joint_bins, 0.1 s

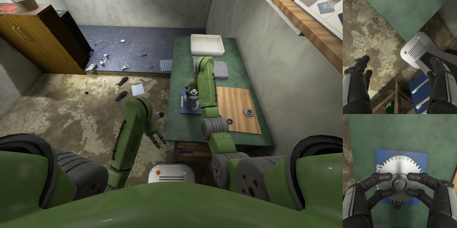R joints -4 14 44 55 132 133 -137, 616 -153 87, 15 3 -99, 5 -100 -2, 27, tips 19 -21 131, 18 21 131, -18 20 130, -18 -22 131. L joints -20 -62 88 94 109 165 166, 306 98 116, -1 -7 -100, -78 -62 5, 126, tips 18 74 147, 18 -74 147, -18 -74 147, -18 74 147. Torso joints 658. Base. Camera 99 0 707, 49 0 -87, 1 -100 0

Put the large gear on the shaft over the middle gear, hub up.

128 128 127 128 129 127 129 24 128 128 128 128 128 128 128 128 128 128 128 128 128 128 128 128 128 128 128 255 128 128 128 128 128 128 128 128 128 128 128 128 128 128 128 128
